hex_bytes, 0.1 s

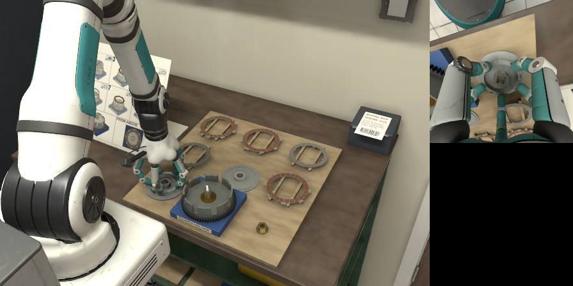R -180 803 858, 0 100 0, 17 0 98, 65, tips 0 -40 146, 40 -13 146, 24 33 146, -24 33 146, -40 -13 146. Base. Camera 845, -3 63 78, 100 5 0

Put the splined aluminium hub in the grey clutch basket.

8008037C1800800800AE480080D8017F380D8007F37F380080D7F380080D80D801800800800
